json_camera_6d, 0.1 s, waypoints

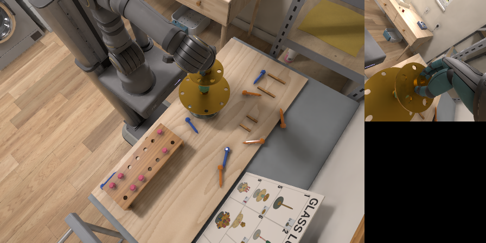R 75 -167 661, 8 37 92, 47 -83 29, 23, tips 13 20 104, 20 56 105, 6 57 105. Base. Camera 804, -8 -38 -92
{"arm": {"position": [0.075, -0.167, 0.661], "rotation": [-0.880, -0.408, 0.243, 0.468, -0.833, 0.294], "gripper": 0.023, "thumb": [0.013, 0.020, 0.104], "index": [0.020, 0.056, 0.105], "middle": [0.006, 0.057, 0.105]}, "base": [0.000, 0.000, 0.000]}

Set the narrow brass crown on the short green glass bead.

{"arm": {"position": [0.070, -0.158, 0.662], "rotation": [-0.877, -0.417, 0.240, 0.475, -0.828, 0.298], "gripper": 0.008, "thumb": [0.015, 0.039, 0.098], "index": [0.019, 0.046, 0.103], "middle": [0.005, 0.048, 0.102]}, "base": [0.000, 0.000, 0.000]}
